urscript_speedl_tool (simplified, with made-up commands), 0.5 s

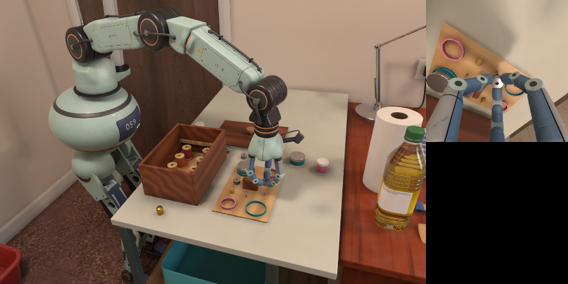R 107 568 723, 1 100 0, -30 0 -95, 15, tips 0 -16 146, 14 7 146, -12 8 146. Base. Camera 1426, -3 52 85, 100 7 0

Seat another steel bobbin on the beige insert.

speedl(in_tool([-0.003, 0.003, 0.054, 0.00, 0.00, 0.00]), a=5)
rq_move(255)
set_thumb([0.000, 0.000, 0.000])
set_index([0.001, 0.003, -0.001])
set_middle([-0.001, -0.003, 0.000])
set_base([0.000, 0.000, 0.000])
